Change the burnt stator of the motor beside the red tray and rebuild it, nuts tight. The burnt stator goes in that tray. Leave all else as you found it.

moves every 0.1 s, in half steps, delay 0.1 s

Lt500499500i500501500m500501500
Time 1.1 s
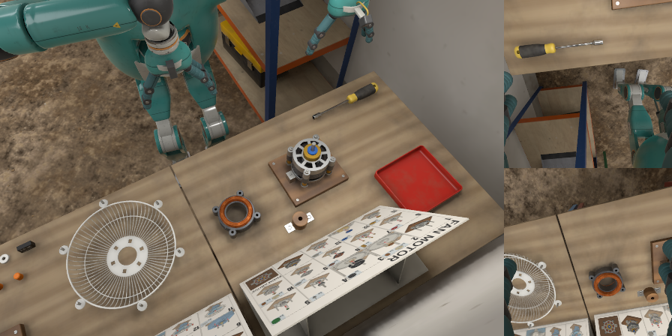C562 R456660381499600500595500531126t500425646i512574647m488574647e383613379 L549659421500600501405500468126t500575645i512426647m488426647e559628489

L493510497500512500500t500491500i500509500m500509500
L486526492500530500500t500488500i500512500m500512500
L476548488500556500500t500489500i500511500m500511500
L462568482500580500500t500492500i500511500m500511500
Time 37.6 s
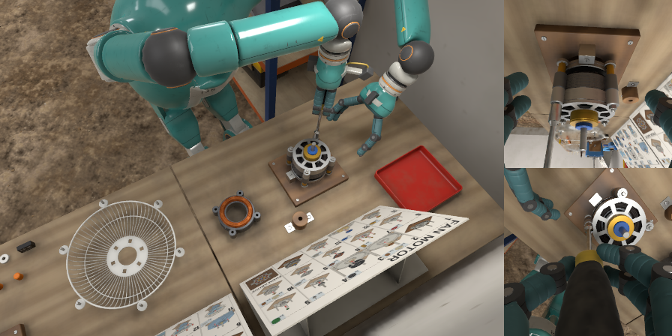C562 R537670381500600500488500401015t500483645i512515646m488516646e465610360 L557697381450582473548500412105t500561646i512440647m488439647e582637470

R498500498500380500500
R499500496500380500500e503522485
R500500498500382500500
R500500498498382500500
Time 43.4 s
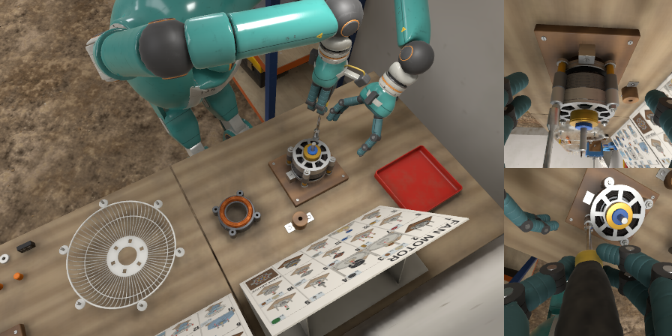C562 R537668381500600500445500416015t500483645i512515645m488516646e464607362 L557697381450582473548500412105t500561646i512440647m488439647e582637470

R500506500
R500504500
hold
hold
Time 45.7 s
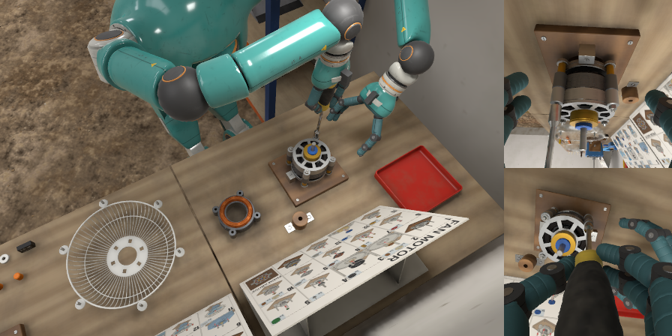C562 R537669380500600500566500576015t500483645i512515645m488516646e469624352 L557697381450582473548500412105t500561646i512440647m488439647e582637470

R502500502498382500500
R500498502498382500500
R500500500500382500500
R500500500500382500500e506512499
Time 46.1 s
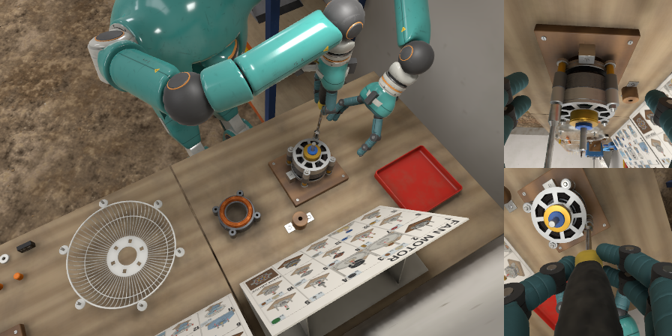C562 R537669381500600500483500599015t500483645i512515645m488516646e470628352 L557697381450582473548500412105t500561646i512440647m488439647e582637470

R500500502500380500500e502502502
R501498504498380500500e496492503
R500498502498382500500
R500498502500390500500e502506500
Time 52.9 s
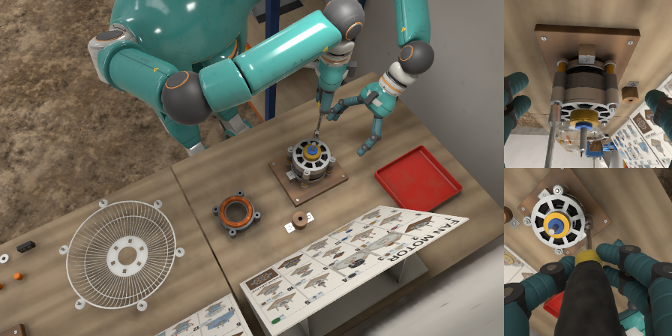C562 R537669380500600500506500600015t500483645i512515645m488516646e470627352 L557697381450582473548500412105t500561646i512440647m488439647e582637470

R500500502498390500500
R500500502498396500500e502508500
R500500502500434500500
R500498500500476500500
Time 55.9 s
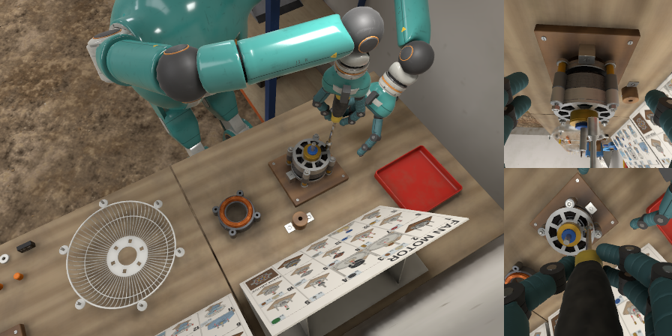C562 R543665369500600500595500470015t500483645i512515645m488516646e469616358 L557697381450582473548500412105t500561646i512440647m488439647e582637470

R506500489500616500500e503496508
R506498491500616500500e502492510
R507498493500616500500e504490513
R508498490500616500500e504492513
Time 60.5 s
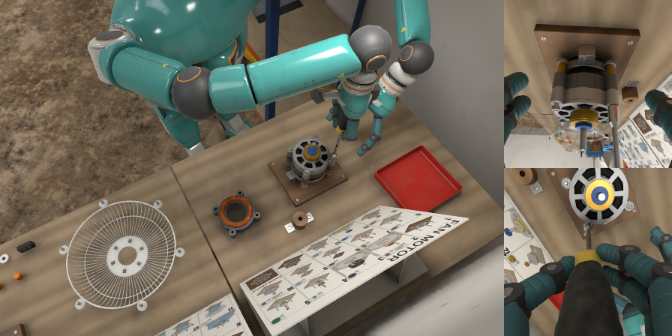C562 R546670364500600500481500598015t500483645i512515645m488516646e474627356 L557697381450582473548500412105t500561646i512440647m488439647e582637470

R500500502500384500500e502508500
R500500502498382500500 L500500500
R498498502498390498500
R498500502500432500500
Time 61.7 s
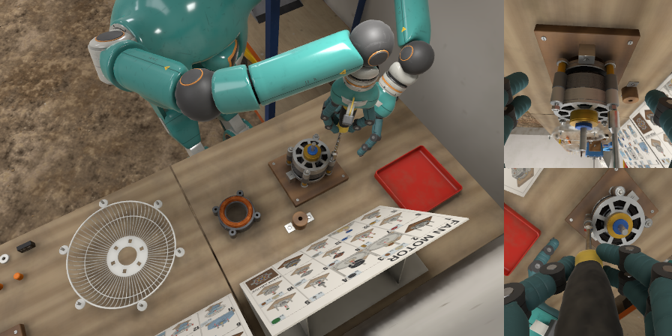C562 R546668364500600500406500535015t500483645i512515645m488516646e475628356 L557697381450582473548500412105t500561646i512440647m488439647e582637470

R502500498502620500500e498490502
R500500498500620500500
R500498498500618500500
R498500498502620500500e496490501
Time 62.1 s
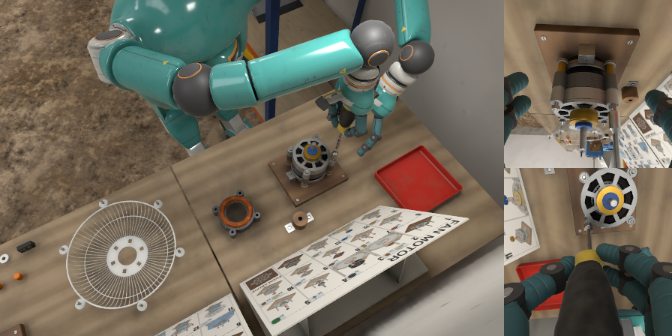C562 R546668364500600500477500597015t500483645i512515645m488516646e474626356 L557697381450582473548500412105t500561646i512440647m488439647e582637470

R498498498502620500500
R498498500500620500500
R498498500500622502500e495488505
R498500500502620502500
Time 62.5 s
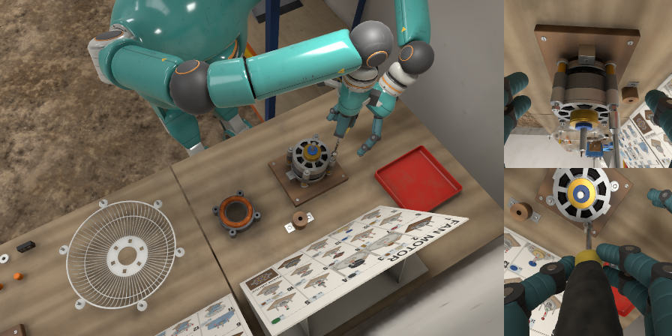C562 R546668364500600500553500585015t500483645i512515645m488516646e473624357 L557697381450582473548500412105t500561646i512440647m488439647e582637470

R498500500502620500500e496486503
R498500500500620500500
R498498500500620500500e495484505
R500500502500622500500
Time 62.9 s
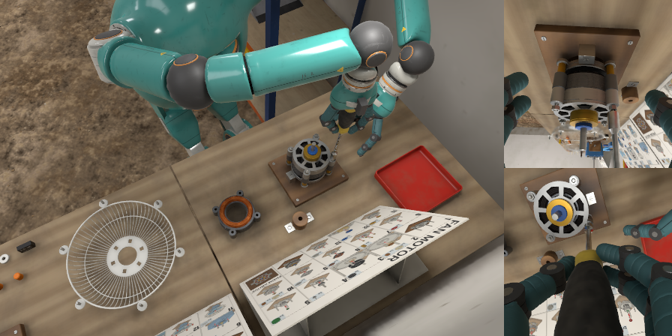C562 R546668364500600500599500512015t500483645i512515645m488516646e472622357 L557697381450582473548500412105t500561646i512440647m488439647e582637470

R500498502500620500500
R500498502502620500500e497484509
R500498502502620500500
R500500502500620500500
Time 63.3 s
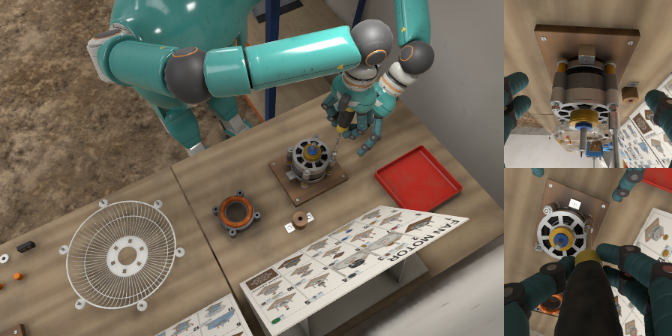C562 R546668364500600500571500429015t500483645i512515645m488516646e472619359 L557697381450582473548500412105t500561646i512440647m488439647e582637470

R500500502500620500500e498482513
R500500502500620500500
R500498502500616500500
R500498502502600500500e500486510
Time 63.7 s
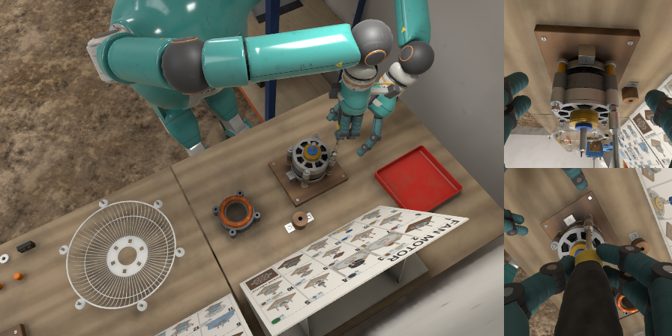C562 R546668364500600500478500402015t500483645i512515645m488516646e471615362 L557697381450582473548500412105t500561646i512440647m488439647e582637470

R502498500500580500500
R502500500500556500500
R500500500500534500500
R500498500500516500500
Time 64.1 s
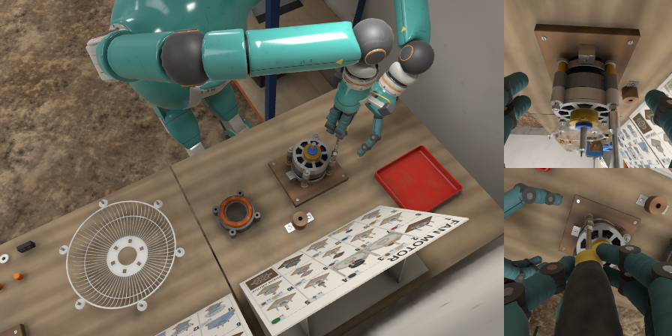C562 R546668365500600500432500427015t500483645i512515645m488516646e471613363 L557697381450582473548500412105t500561646i512440647m488439647e582637470

R500498500
R500500500500500500500
hold
hold
R498504500
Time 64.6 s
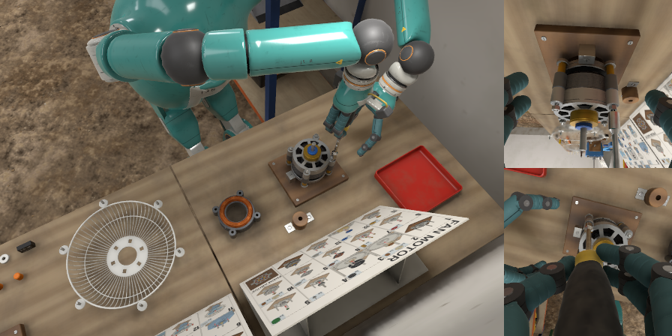C562 R546668364500600500429500430015t500483645i512515645m488516646e471613363 L557697381450582473548500412105t500561646i512440647m488439647e582637470

R498508500
R500508500
R500508500
R500508500
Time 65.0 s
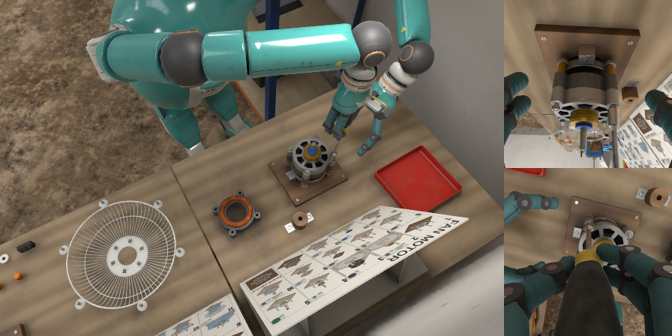C562 R546669365500600500429500430015t500483645i512515645m488516646e471614363 L557697381450582473548500412105t500561646i512440647m488439647e582637470

hold
R500500500
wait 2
R500500500500452500500
R498498500500404500500e501508492
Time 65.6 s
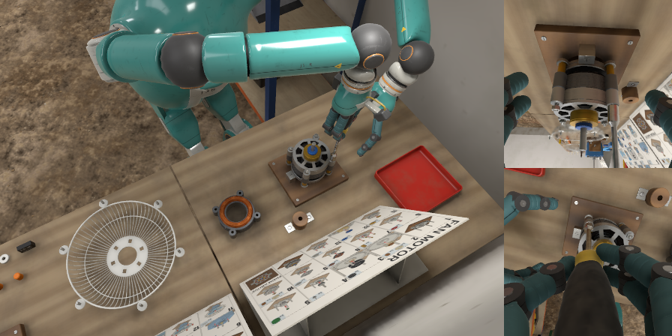C562 R546670365500600500432500427015t500483645i512515645m488516646e471614362 L557697381450582473548500412105t500561646i512440647m488439647e582637470

R498500498500384500500
R500500498500382500500
R500500498500380500500e500514490
R500500498500380500500
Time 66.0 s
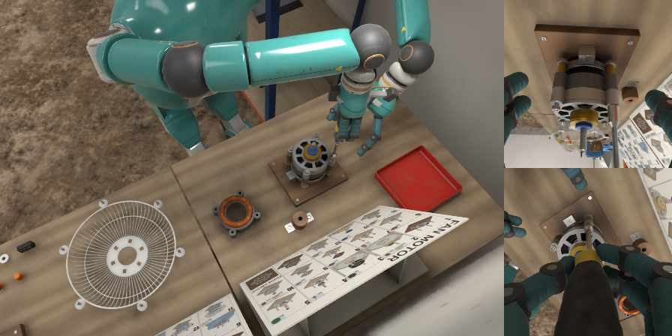C562 R546670364500600500510500401015t500483645i512515645m488516646e471617360 L557697381450582473548500412105t500561646i512440647m488439647e582637470

R500500500500380498500
R500500500500382498500e503512491
R500500498500382500500
R502498500500382500500
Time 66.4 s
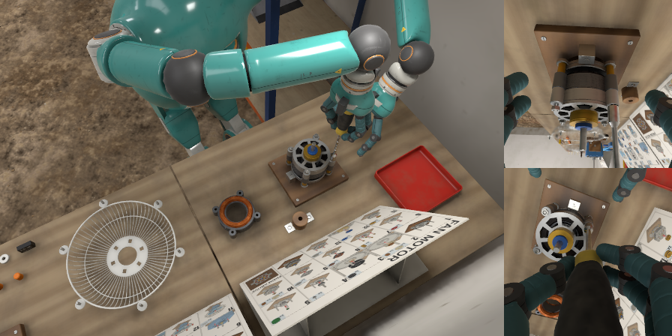C562 R546670364500600500584500445015t500483645i512515645m488516646e471620358 L557697381450582473548500412105t500561646i512440647m488439647e582637470

R502498500500382500500e503514495
R500500500500382498500
R500500500500382498500e501506496
R502500500500382500500
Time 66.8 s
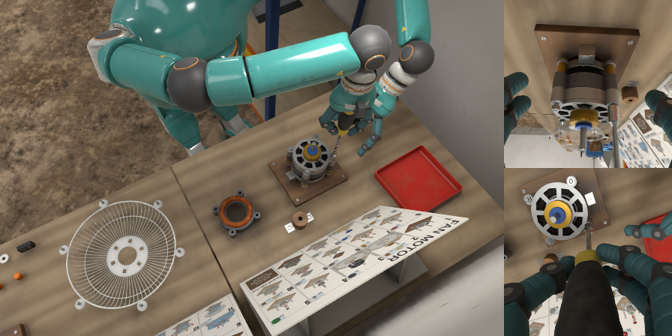C562 R546670364500600500595500530015t500483645i512515645m488516646e472623356 L557697381450582473548500412105t500561646i512440647m488439647e582636470

R502498502500382500500
R502498500500380500500
R500500500500382500500e502510498
R500500502500382498500
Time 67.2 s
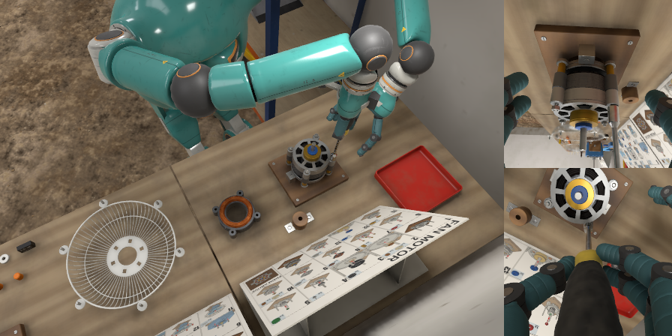C562 R546670364500600500537500593015t500483645i512515645m488516646e473626356 L557697381450582473548500412105t500561646i512440647m488439647e582637470

R500498502500382498500e502504498
R502500502500380500500
R500500502500380500500
R500500502500382500500t500523489i500482492m500482492e502508500
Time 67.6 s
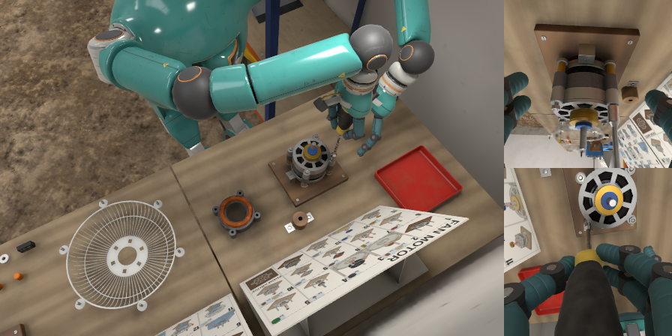C562 R546670364500600500451500587015t500483645i512515645m488516646e474627356 L557697381450582473548500412105t500561646i512440647m488439647e582636470

R500500502500382500500
R500498502500390500500
R498492502500430500500
R498486502500482500500
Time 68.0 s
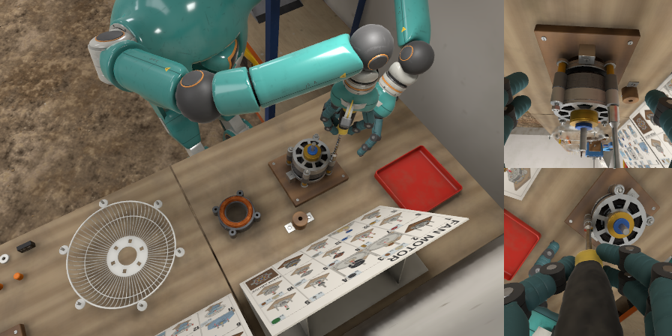C562 R547669364500600501403500525015t500483645i512515645m488516646e475630355 L557697381450582473548500412105t500561646i512440647m488439647e582637470

R500486500500546500500e497484507
R500494498500594500500e494486503
R500498498500616500500
R500500498500620500500
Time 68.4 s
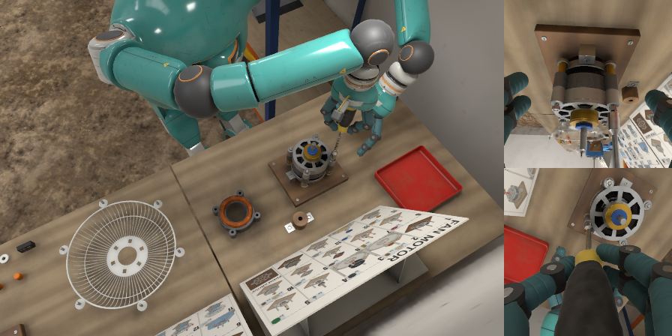C562 R546668364500600500422500562015t500483645i512515645m488516646e474627356 L557697381450582473548500412105t500561646i512440647m488439647e582637470

R500500498500622500500e496488503
R500498498502620500500
R500498498502620500500
R500500498500620500500e496490503
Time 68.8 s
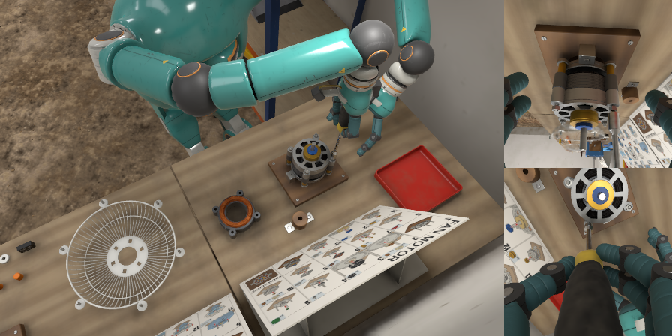C562 R546667364500600500500500600015t500483645i512515645m488516646e474626356 L557697381450582473548500412105t500561646i512440647m488439647e582637470

R498500498500620502500
R498498500502620500500e494488501
R498498500502620500500
R498498500500620500500e495484505
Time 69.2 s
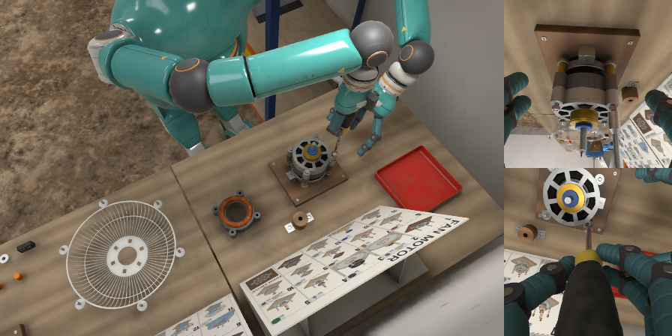C562 R546667364500600500584500554015t500483645i512515645m488516646e473623357 L557697381450582473548500412105t500561646i512440647m488439647e582637470

R498500500500622500500
R498500502502620500500e497484505
R498500502502620500500
R498498502500620500500
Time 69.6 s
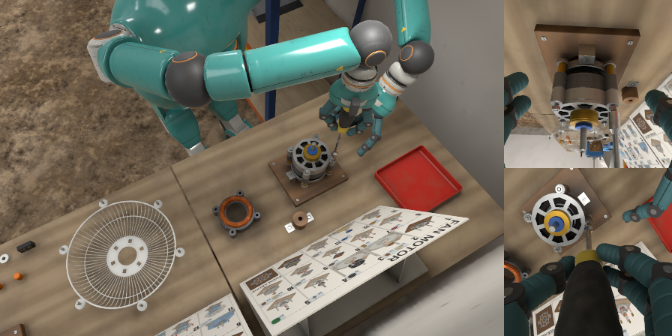C562 R546668364500600500598500478015t500483645i512515645m488516646e472621358 L557697381450582473548500412105t500561646i512440647m488439647e582637470

R500498502500620500500e498484511
R500500502502620500500
R500500502502620500500
R500498500502622500500e502484510
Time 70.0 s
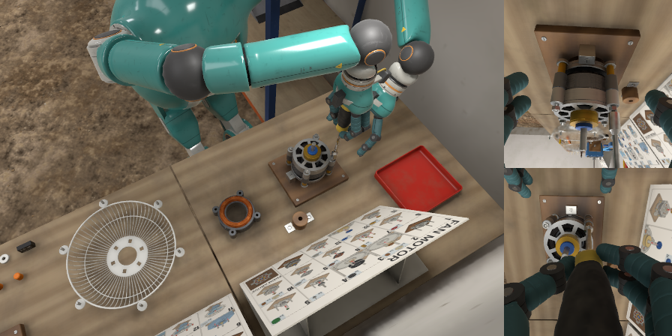C562 R546668364500600500544500410015t500483645i512515645m488516646e471618359 L557697381450582473548500412105t500561646i512440647m488439647e582637470

R502498502500620500500
R500498502500616500500e502482514
R500502502500600500500
R500500500500578500500
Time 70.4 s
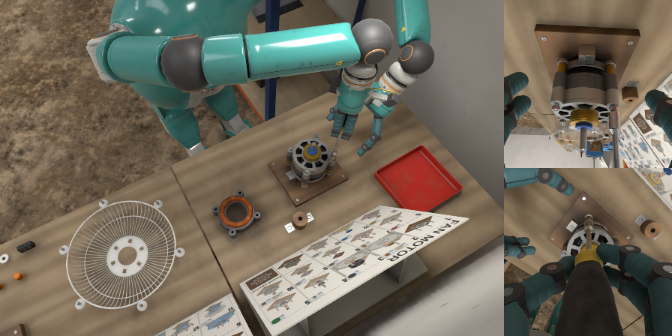C562 R546668364500600500459500409015t500483645i512515645m488516646e471615362 L557697381450582473548500412105t500561646i512440647m488439647e582637470

R500500500502554500500
R502498500502534500500e501492508
R500498500500518500500
hold
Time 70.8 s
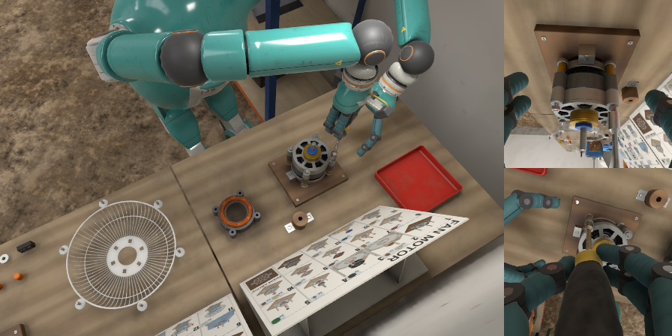C562 R546668364500600500429500429015t500483645i512515645m488516646e471613363 L557697381450582473548500412105t500561646i512440647m488439647e582637470

hold
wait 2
R500502500
R500506498
R500508498
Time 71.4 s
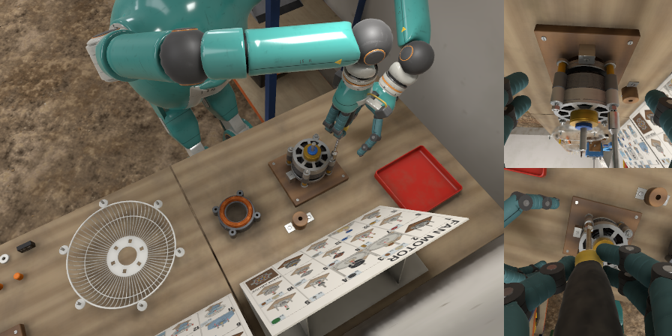C562 R546668365500600500429500430015t500483645i512515645m488516646e471613363 L557697381450582473548500412105t500561646i512440647m488439647e582637470

R500508500
hold
R500502500
hold
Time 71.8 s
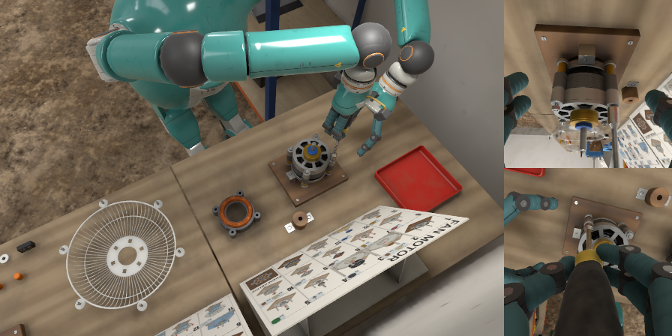C562 R546669364500600500429500430015t500483645i512515645m488516646e471613363 L557697381450582473548500412105t500561646i512440647m488439647e582637470

hold
hold
R500500500500452500500
R500500500500402500500
R500500498500382500500e502514489
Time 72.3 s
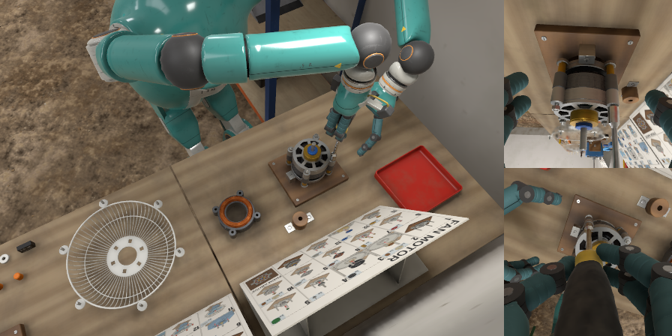C562 R546670364500600500447500415015t500483645i512515645m488516646e471614362 L557697381450582473548500412105t500561646i512440647m488439647e582637470

R500500498498382500500
R498500500498382500500
R498500498500382500500e500514490
R500500498500382500500
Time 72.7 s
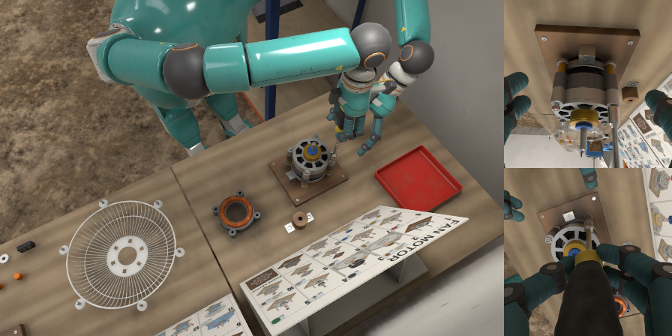C562 R546670364500600500533500406015t500483645i512515645m488516646e471618359 L557697381450582473548500412105t500561646i512440647m488439647e582637470

R500500498500382500500
R500500498500380500500e499512492
R502500498500382500500
R502498500498382498500
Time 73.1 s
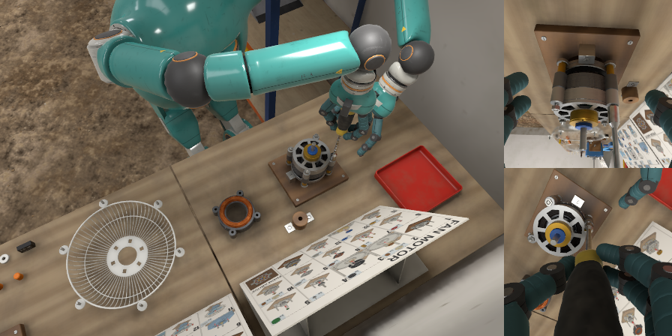C562 R546670364500600500594500465015t500483645i512515645m488516646e472621357 L557697381450582473548500412105t500561646i512440647m488439647e582637470

R502500500500382500500e504512497
R500500500500380500500
R502498500498380500500
R502498500498382500500e502512498
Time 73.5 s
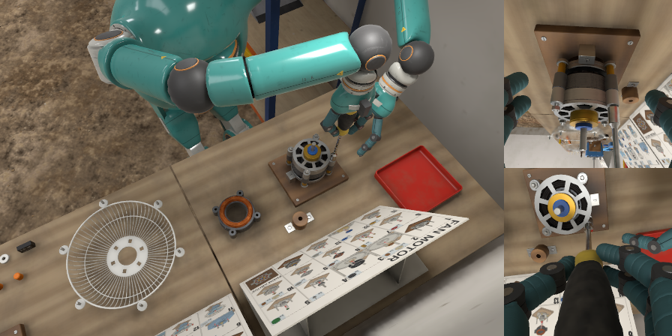C562 R546669364500600500586500550015t500483645i512515645m488516646e472624356 L557697381450582473548500412105t500561646i512440647m488439647e582637470

R502500502500382500500
R500500502500382500500e500506498
R500500502500382500500
R500498502500382500500
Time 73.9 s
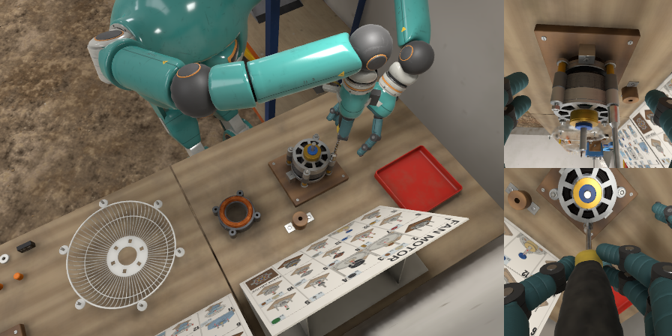C562 R546669364500600500516500599015t500483645i512515645m488516646e473626356 L557697381450582473548500412105t500561646i512440647m488439647e582637470

R500500502500382500500e504508499
R500500502500382500500
R500498502500380500500
R500500502500380500500e502506500
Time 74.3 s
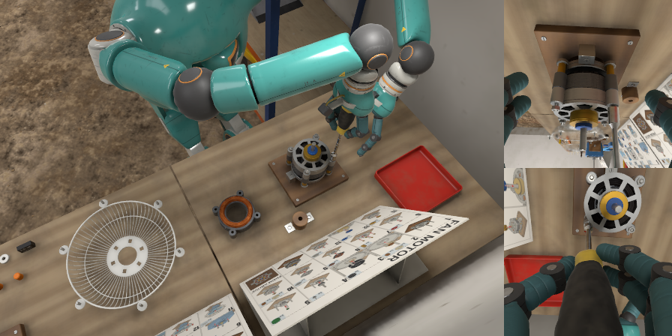C562 R546669364500600500434500575015t500483645i512515645m488516646e474628356 L557697381450582473548500412105t500561646i512440647m488439647e582637470

R500498502500390500500
R498490500500430500500
R498486500500482500500
R500486500500546500500
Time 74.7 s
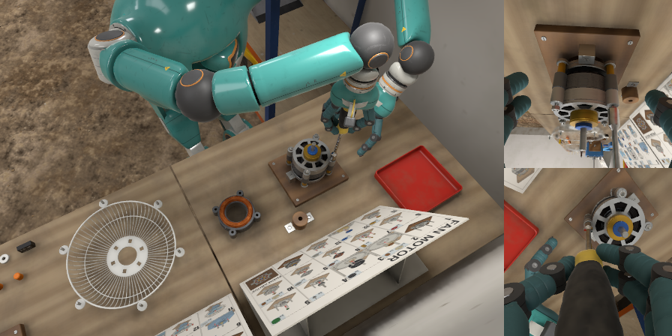C562 R546668364500600500402500521015t500483645i512515645m488516646e475629356 L557697381450582473548500412105t500561646i512440647m488439647e582636470

R500494500500596500500e499488504
R500500498500616500500
R500500498500620500500
R500500498502620500500e496490501
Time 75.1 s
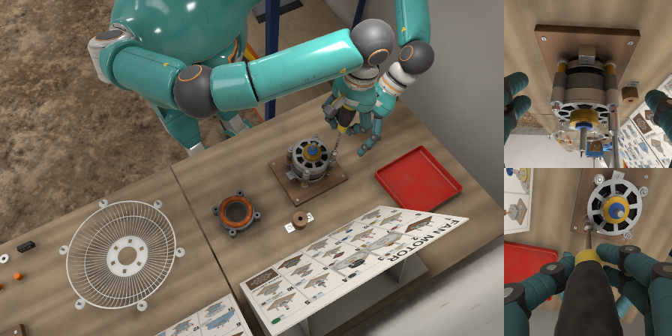C562 R546667364500600500438500578015t500483645i512515645m488516646e474627356 L557697381450582473548500412105t500561646i512440647m488439647e582637470

R500498498502620500500
R500498498500620500500
R500498500500620502500e497488507
R498500500500620502500
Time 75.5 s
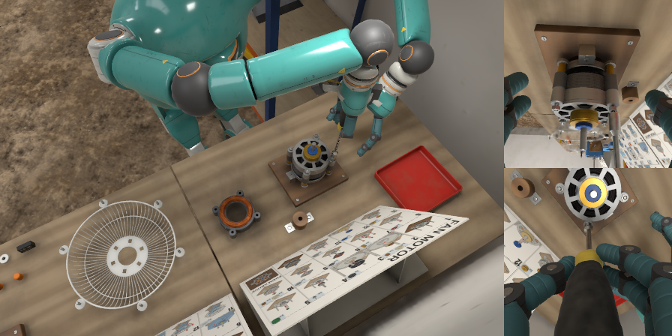C562 R546667364500600500523500597015t500483645i512515645m488516646e474626356 L557697381450582473548500412105t500561646i512440647m488439647e582637470

R498500500500620500500
R498500498502620500500e494486501
R498498498502620500500
R498498500500620500500
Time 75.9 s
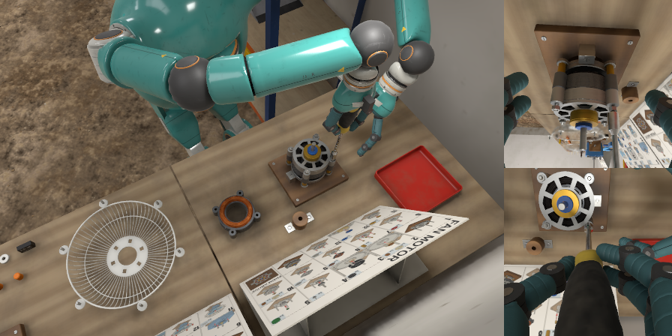C562 R546667364500600500594500533015t500483645i512515645m488516646e473622357 L557697381450582473548500412105t500561646i512440647m488439647e582636470

R498500502500620500500e497486505
R500498502500620500500
R500498502500620500500
R498500502502620500500e497484507
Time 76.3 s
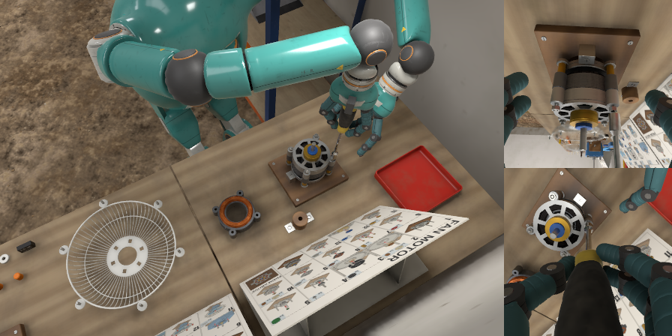C562 R546667364500600500590500457015t500483645i512515645m488516646e472620358 L557697381450582473548500412105t500561646i512440647m488439647e582637470

R498500502502620500500
R500498502500620500500
R500498502500620500500e502484512
R502500502500620500500
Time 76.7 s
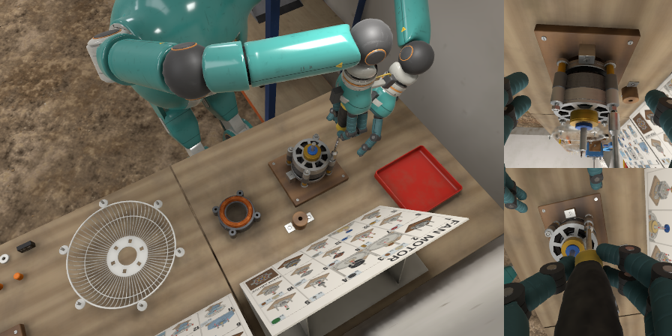C562 R546667364500600500522500403015t500483645i512515645m488516646e471617360 L557697381450582473548500412105t500561646i512440647m488439647e582637470

R502500500500616500500e498484513
R500500500502600500500
R500498500502578500500
R500500500500554500500
